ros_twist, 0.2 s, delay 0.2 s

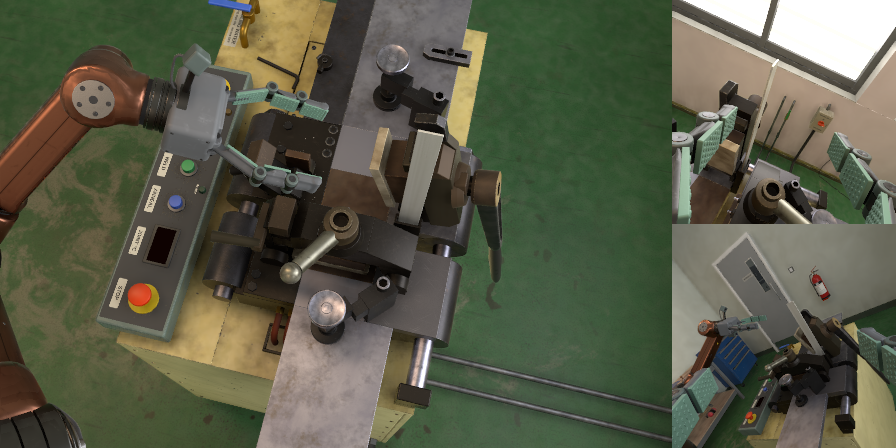R 497 -56 1342, 6 100 -7, 95 -8 -30, 138. L 388 559 1267, 88 -33 -34, -31 -94 10, 99. Camera 319 149 2067, 9 35 -93, 97 -24 0

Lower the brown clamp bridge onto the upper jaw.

right_twist: {linear: {x: 0.000, y: 0.000, z: 0.000}, angular: {x: 0.00, y: 0.00, z: 0.00}}
right_gripper: {position: 0.138}
left_twist: {linear: {x: 0.185, y: 0.108, z: -0.064}, angular: {x: 0.30, y: 0.39, z: -0.29}}
left_gripper: {position: 0.040}
